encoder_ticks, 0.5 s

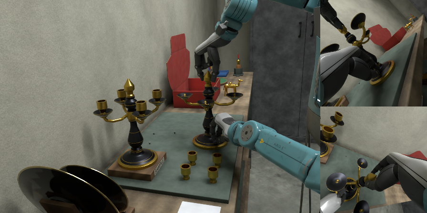R joints 119 5 -108 109 79 -92 132, 435 -13 234, 0 0 -100, 87 -49 0, 15, tips 15 26 125, 15 67 126, 6 45 62. L joints 16 39 -54 113 0 -11 31, 404 20 48, 41 -49 -77, -49 59 -64, 0, tips 15 -41 124, 22 -51 125, 4 -49 125. Torso joints 318. Camera 288 810 408, 34 -89 -30, -94 -33 -8
3407,2101,816,3291,2945,999,3549,15,15,26,125,15,67,126,6,45,62,2233,2486,1431,3339,2046,1921,2396,0,15,-41,124,22,-51,125,4,-49,125,318

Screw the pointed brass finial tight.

3403,2328,791,3435,2770,1379,2964,19,14,23,125,15,69,126,6,44,68,2233,2486,1431,3339,2046,1921,2396,0,16,-44,123,21,-49,124,4,-49,125,317
